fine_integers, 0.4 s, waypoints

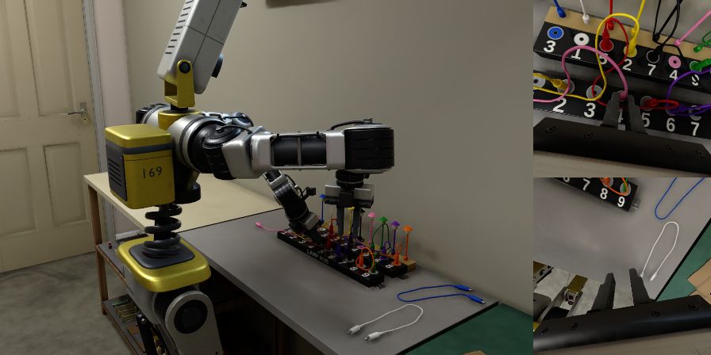R 353 -262 198, 0 0 -100, 58 -81 0, 25. L 491 27 47, 58 1 -81, 1 -100 0, 11. Base. Camera -415 -1078 643, 53 81 -27, 84 -55 -1
35300,-26175,19763,29868,9594,-26,2479,49109,2717,4651,-29851,-139,-9538,1056,0,0,0

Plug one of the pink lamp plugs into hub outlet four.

35317,-26176,19740,29879,9599,-39,2478,48736,3003,2751,-29986,-133,-9005,0,-4,-3,0
